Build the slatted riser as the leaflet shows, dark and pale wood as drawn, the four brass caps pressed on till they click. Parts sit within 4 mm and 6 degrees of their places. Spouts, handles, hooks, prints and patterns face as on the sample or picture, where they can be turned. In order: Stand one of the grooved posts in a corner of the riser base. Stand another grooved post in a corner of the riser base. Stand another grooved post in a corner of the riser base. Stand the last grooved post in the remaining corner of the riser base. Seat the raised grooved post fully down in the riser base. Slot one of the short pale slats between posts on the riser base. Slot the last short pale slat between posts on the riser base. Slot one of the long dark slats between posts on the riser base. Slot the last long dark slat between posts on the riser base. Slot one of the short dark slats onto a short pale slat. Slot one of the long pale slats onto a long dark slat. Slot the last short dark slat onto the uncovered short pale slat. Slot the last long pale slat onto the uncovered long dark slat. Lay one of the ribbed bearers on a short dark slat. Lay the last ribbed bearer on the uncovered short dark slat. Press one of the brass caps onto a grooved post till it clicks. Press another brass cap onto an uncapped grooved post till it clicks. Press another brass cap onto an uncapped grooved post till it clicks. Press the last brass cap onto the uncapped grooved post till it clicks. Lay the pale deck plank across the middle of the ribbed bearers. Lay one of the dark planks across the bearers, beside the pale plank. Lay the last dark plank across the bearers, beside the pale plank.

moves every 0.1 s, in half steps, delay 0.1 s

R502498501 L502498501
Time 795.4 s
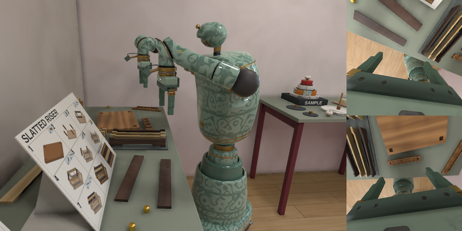C518 R458563580500600499469501595110e470511651 L493564472500600500469500595110e558532447

R502494501 L502494501
R502482501e506482500 L502482501e507474504
R502466501499500502500e512464501 L504466501e511452505
R504452501e516452501 L503452503499500502500e512438508
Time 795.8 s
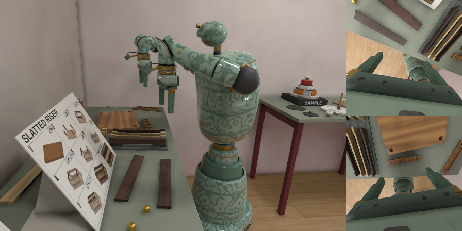C518 R458560580500600499469501595110e471510651 L493561472500600500469500595110e559530447

R506448502e515452498 L503446503e508440509
R502448501e515450498 L500448500e507442510
R500452500e515452498 L500454500e506446508
R500460500e511458497 L502460501e506452508
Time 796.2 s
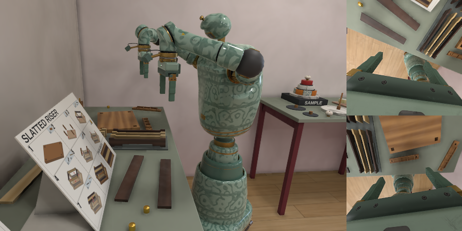C518 R459549580500600499469501595110e474499650 L494550472499600500469500595110e561517449

R500460500e511458497 L502458501e506452508
R500462500e511460499 L500462500e504454507
R502464501e509460498 L500464500e504458507
R500460500e511456497 L500460500e504454507
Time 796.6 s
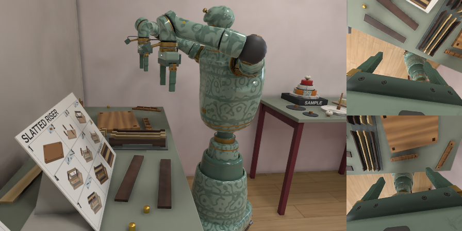C518 R458541580500600499469501595110e477490650 L494542472499600500469500595110e562506451

R500460500e509458496 L500460500e504452507
R500462500e509460496 L500462500e502454507
R500470500e507464498 L500470500e502458507
R498482499501500498500e505474497 L500482500e501468504
